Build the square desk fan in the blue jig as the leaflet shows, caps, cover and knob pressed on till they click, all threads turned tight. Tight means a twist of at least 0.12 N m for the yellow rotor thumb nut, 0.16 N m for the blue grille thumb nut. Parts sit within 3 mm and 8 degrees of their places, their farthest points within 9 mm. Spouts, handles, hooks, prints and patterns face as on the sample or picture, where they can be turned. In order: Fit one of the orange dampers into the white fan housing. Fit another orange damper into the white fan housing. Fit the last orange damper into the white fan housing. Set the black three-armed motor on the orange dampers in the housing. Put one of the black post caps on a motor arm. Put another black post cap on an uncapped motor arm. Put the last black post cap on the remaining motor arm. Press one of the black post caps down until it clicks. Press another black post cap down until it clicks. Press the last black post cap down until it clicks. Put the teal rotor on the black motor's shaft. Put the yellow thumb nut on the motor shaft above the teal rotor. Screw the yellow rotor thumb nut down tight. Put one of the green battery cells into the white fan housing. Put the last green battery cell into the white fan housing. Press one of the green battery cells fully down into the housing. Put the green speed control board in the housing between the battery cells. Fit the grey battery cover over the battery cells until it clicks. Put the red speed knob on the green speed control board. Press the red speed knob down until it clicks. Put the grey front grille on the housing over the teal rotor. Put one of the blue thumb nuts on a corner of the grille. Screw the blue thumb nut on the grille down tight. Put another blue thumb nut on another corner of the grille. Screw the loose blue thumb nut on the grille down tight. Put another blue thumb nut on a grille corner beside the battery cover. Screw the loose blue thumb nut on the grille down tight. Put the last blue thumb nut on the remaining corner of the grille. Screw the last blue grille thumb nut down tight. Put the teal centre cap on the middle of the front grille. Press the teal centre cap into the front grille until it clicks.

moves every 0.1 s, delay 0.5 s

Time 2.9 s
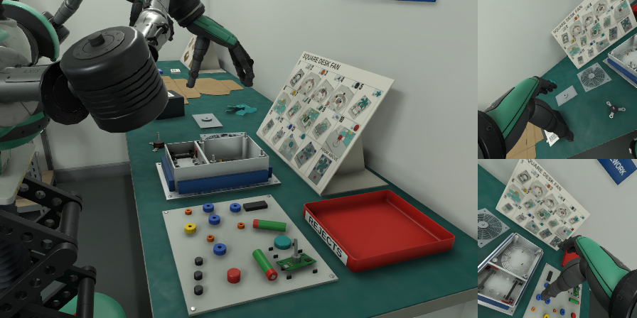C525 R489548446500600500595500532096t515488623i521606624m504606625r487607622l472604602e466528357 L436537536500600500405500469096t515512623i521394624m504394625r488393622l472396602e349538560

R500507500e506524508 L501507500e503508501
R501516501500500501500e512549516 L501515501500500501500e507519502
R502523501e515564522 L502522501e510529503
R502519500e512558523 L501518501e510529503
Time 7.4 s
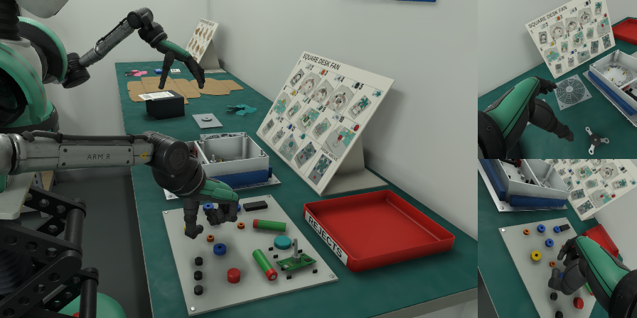C525 R487605393500600500564500577011t517528606i518565607m506543574r490540566l479539559e418532314 L458570525506595471402500479096t515512623i521394624m504394625r488393622l472396602e362568559

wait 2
R501502501
R503505501
R504511501
R503515501
R502516501
R500513501
R500509500
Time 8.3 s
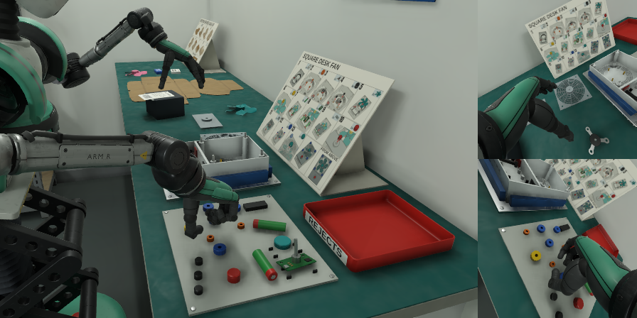C525 R487606394500600500564500577013t517527606i517567608m506544574r490540566l478539560e419533315 L458570525506595471402500479096t515512623i521394624m504394625r488393622l472396602e362568559

R500505500
hold
L500500500
hold
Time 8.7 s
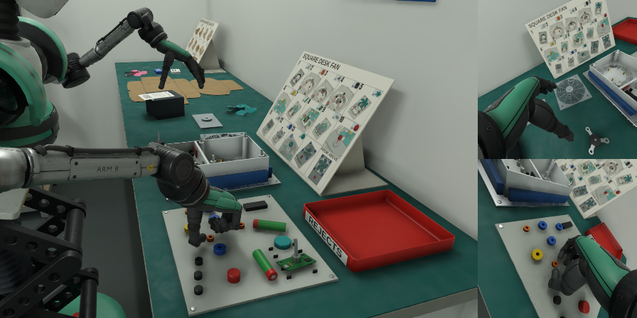C525 R489612394500600501564500577013t517527606i517567608m506544574r490540566l478539560e422536315 L458570525506595471402500479096t515512623i521394624m504394625r488393622l472396602e362568559

Ri499501501
hold
Ri499501502
hold
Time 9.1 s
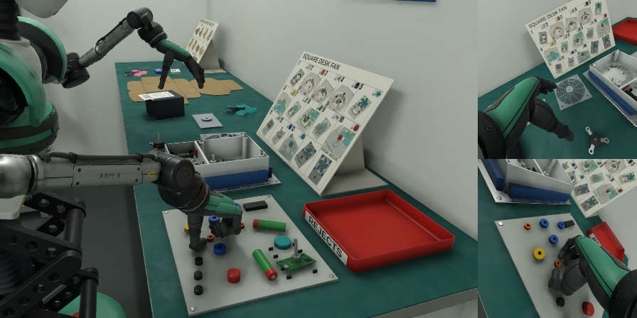C525 R489613394500600501564499577013t517527606i518566607m506544574r490540566l478539560e422536315 L458570525506595471402500479096t515512623i521394624m504394625r488393622l472396602e362568559

R500501499
hold
Ri499502502
hold
Rt500503500i500498501
Rt500505500i500496501
Ri500495500
Rt500503500i500495500
Rt500502500i500495500
hold
Rt500502500i500496501
Rt500499499i500499500
Rt500500499i500499499m500500497r500501498l501500498
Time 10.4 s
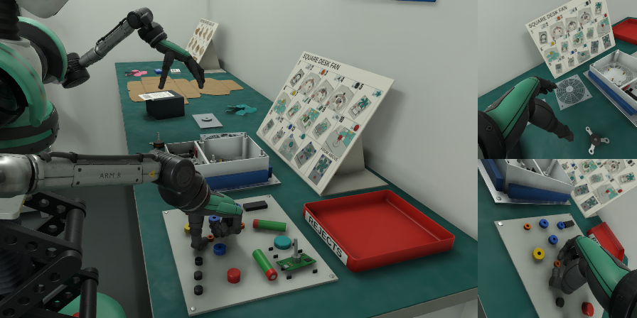C525 R489613394500600501564499577006t517531607i518562607m506543574r490540566l478539560e422536315 L458570525506595471402500479096t515512623i521394624m504394625r488393622l472396602e362568559

Rt501502499i501498499r500500497
Rm500500497r500500497l501500497
R499500500i500498500m500500497r500500497
R499498500t500502499l500500498
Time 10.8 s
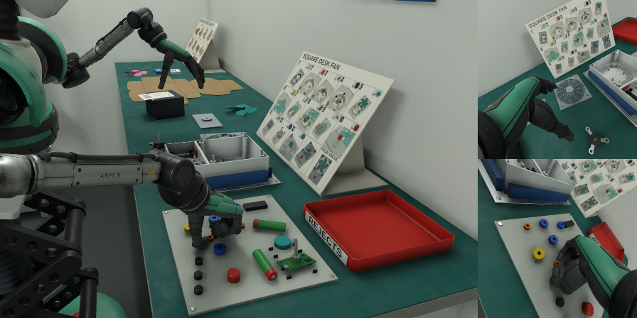C525 R489613394500600501564499577003t517533607i518559608m506543574r490540566l478539560e422536315 L458570525506595471402500479096t515512623i521394624m504394625r488393622l472396602e362568559

R499493503m500500498r500501498l500501498
R500487507
R500481517
R500478528
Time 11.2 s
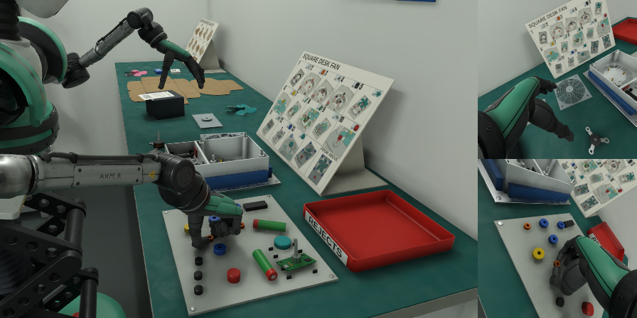C525 R489613394500600501564499577003t518533606i519558607m506544571r490540563l479539558e422536315 L458570525506595471402500479096t515512623i521394624m504394625r488393622l472396602e362568559

R501477542
R501477551
R501477557501501500500
R500478559e549550538
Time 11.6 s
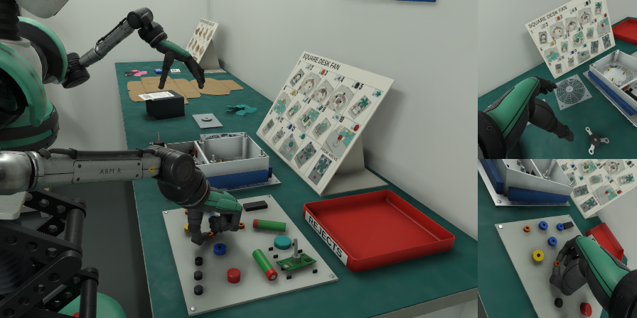C525 R489610395500600500564500577002t518534606i518558608m506544569r490541561l479540555e422536315 L458570525506595471402500479096t515512623i521394624m504394625r488393622l472396602e362568559

R500478561e551542548
R500479561
R500483562i501497499
R499490561
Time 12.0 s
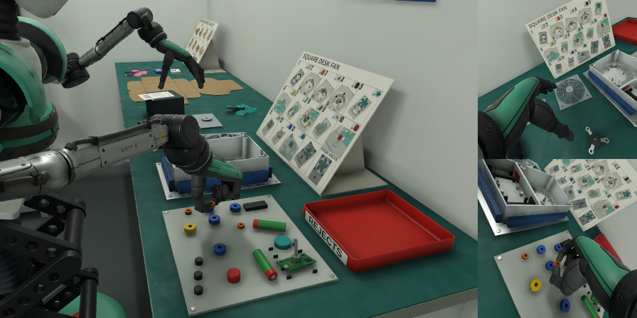C525 R489601411500600500563500577002t518534606i518558608m506544569r490541561l479540555e432548318 L458570525506595471402500479096t515512623i521394624m504394625r488393622l472396602e362568559

R499499561
R499506559
R499511551
R500513541
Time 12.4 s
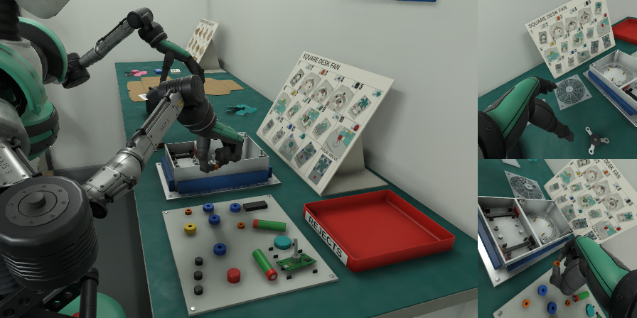C525 R489592438499600500564500577002t518534606i518558608m506544569r490541561l479540555e456568342 L458570525506595471402500479096t515512623i521394624m504394625r488393622l472396602e362568559

R500510527
R500507516
R500503507
hold
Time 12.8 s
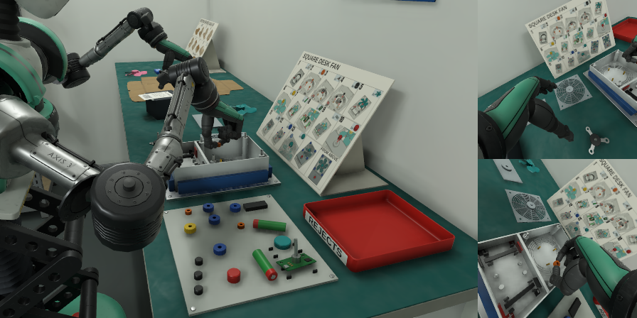C525 R489591460499600500564500577002t518534606i519558608m506544569r490541561l479540555e465572361 L458570525506595471402500479096t515512623i521394624m504394625r488393622l472396602e362568559

hold
hold
hold
hold
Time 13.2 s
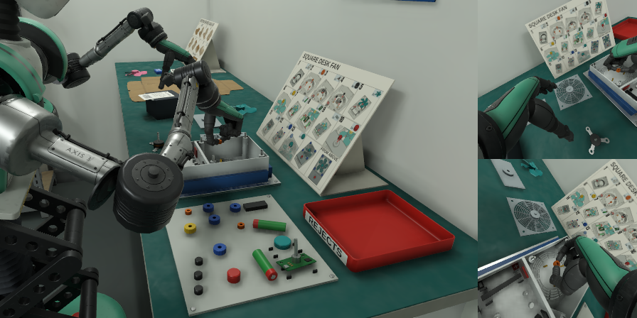C525 R489595472500600500564500577002t518534606i519558608m506544569r490541561l479540555e467575372 L458570525506595471402500479096t515512623i521394624m504394625r488393622l472396602e362568559

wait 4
R500502500e501497498
R500505500
R501510499
R501514499
R501517499
R501516500
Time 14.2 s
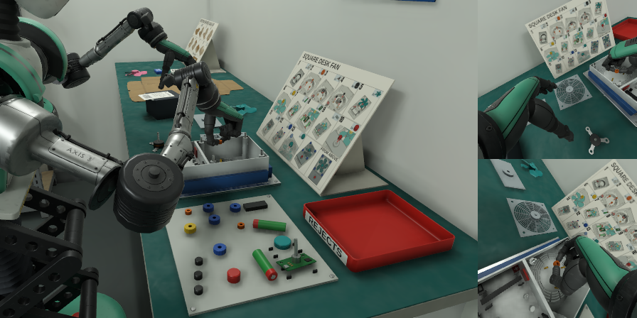C525 R489595473500600500564500577002t518534606i519558608m506544569r490541561l479540555e467575373 L458570525506595471402500479096t515512623i521394624m504394625r488393622l472396602e362568559

R500512500
R500507500
R500503500500500500500
hold
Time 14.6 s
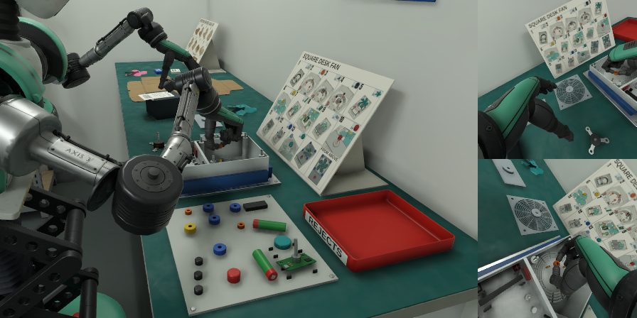C525 R489599473500600500564500577002t518534606i519558608m506544569r490541561l479540555e466576372 L458570525506595471402500479096t515512623i521394624m504394625r488393622l472396602e362568559

hold
hold
hold
hold
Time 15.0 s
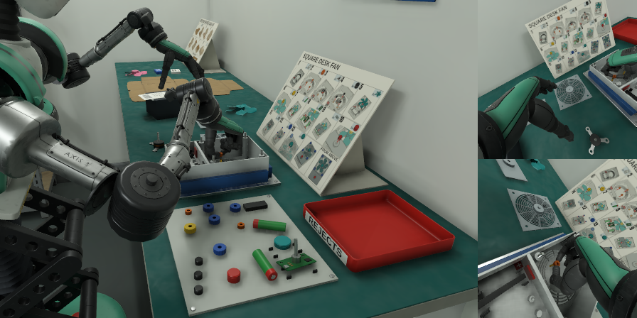C525 R489604473500600500564500577002t518534606i519558608m506544569r490541561l479540555e465578371 L458570525506595471402500479096t515512623i521394624m504394625r488393622l472396602e362568559

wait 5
R501500500
R501501500
R501503500
R501504501500499501500
R500505500
R500505500500500500500
R500505500
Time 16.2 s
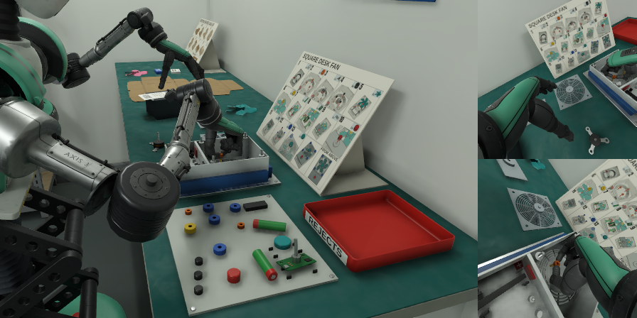C525 R490605473500600500564500577002t518534606i519558608m506544569r490541561l479540555e465578371 L458570525506595471402500479096t515512623i521394624m504394625r488393622l472396602e362568559

R500503500
hold
hold
hold
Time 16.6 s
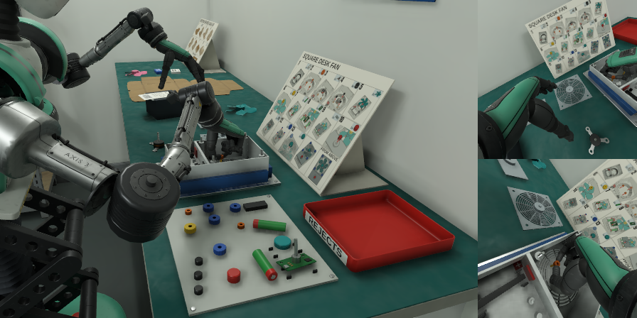C525 R490606473499600500563501578002t518534606i519558608m506544569r490541561l479540555e465578371 L458570525506595471402500479096t515512623i521394624m504394625r488393622l472396602e362568559

R499502500
hold
R498502500
R499502499
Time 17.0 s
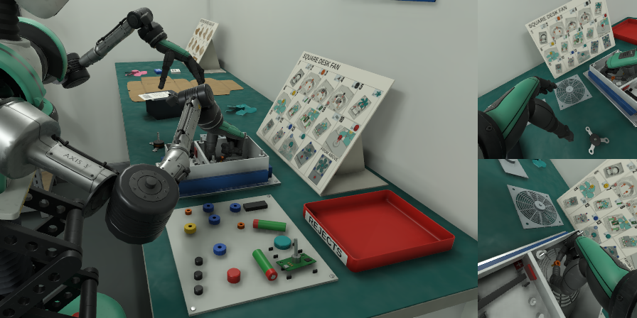C525 R490607473499600500563500577002t518534606i519558608m506544569r490541561l479540555e465579371 L458570525506595471402500479096t515512623i521394624m504394625r488393622l472396602e362568559

hold
hold
hold
Ri500498499
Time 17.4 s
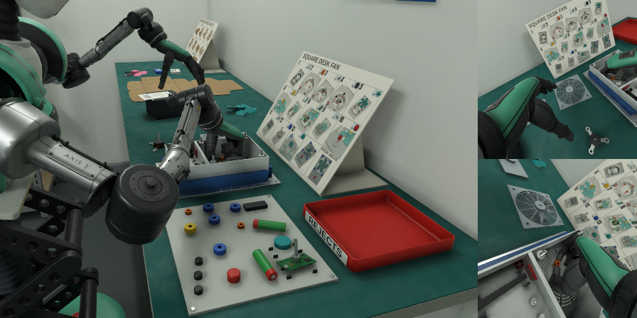C525 R490607473499600500563500577002t518534606i519558608m506544569r490541561l479540555e465579371 L458570525506595471402500479096t515512623i521394624m504394625r488393622l472396602e362568559

Rt500500499i500499500
Rt500499500i500501500
Rt500498500i500502500
Rt500497501i500502500
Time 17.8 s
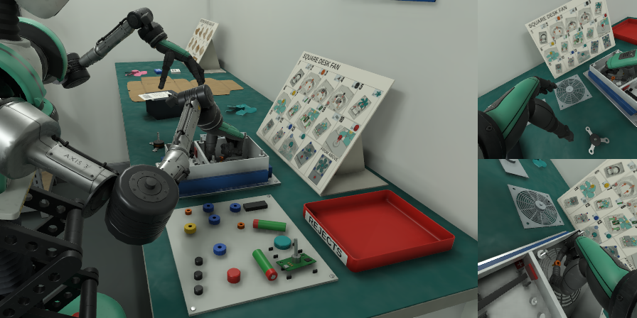C525 R490608473499600500563500577002t518534606i519558608m506544569r490541561l479540555e465579371 L458570525506595471402500479096t515512623i521394624m504394625r488393622l472396602e362568559

hold
R500498500t500499500i500501500
R500495500t500501500i500502500m500500501r500500501l500500501
R499492500t500501500i499502500m500500503r500500502l500500502
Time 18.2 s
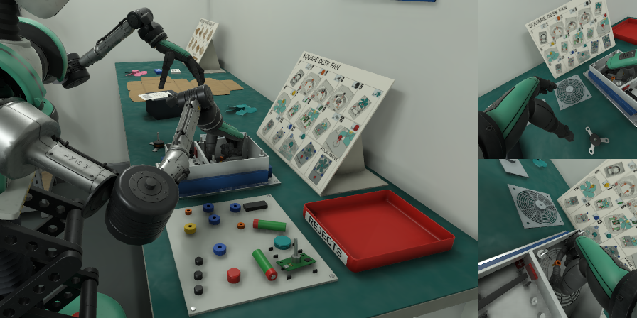C525 R490608473499600500563500578003t518533605i519559608m506544569r490541561l479540555e464579371 L458570525506595471402500479096t515512623i521394624m504394625r488393622l472396602e362568559

R499491500m500500504
R499493500m500500504r500500502l500500502
R500496499r500500502
Rr500500502
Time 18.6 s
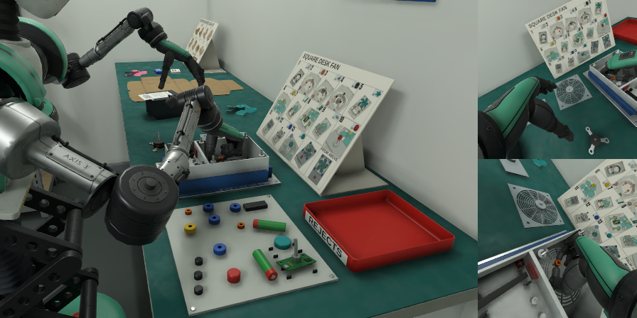C525 R490607473499600500563500577006t518531606i519561608m506544569r490541561l479540555e465579371 L458570525506595471402500479096t515512623i521394624m504394625r488393622l472396602e362568559

Rm500500501r500500502l500499501
Rt500499501
Rt500505501i501495500r500499501l501499502
hold
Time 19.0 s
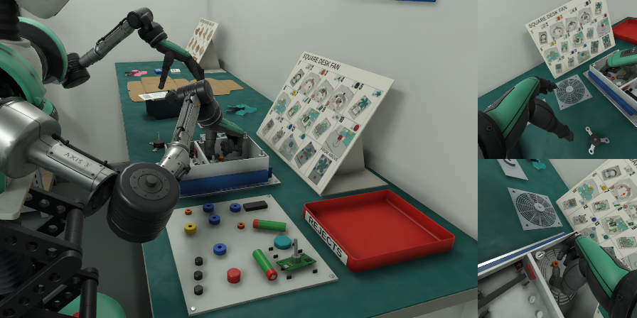C525 R489605473499600500563500578006t518532606i518563608m506543573r490541564l478540558e465578371 L458570525506595471402500479096t515512623i521394624m504394625r488393622l472396602e362568559

Rt500502500i500499500
Rt500503498i500497498m500500499r500500499l500500499
Rt500498500i500498500m500500501r499500500l500500499
Rt500499499i500498499m499500500
Rt500505497i501493497m500500498r500501498l500500499
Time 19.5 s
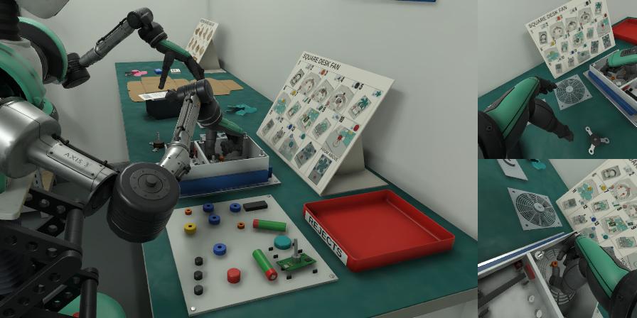C525 R490605473499600500563500578001t518535607i519559608m506543574r490540566l479539560e465578371 L458570525506595471402500479096t515512623i521394624m504394625r488393622l472396602e362568559

Rt500501500i500499500m500501500r500501500l500500501
R500501500t501506498i501495498m500500499r500500499l500500499
R500503500t500498502i499503502m500500502r500500502l500500501
R500506500r500500501
R499509500
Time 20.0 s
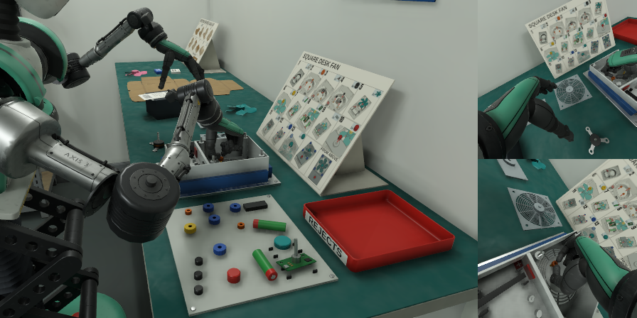C525 R490605473499600500563500577000t518535606i519557607m506543574r490540566l479539559e465578371 L458570525506595471402500479096t515512623i521394624m504394625r488393622l472396602e362568559

R499513500i499503501
R500515500
R500514500t499498502i499502502
R500511499
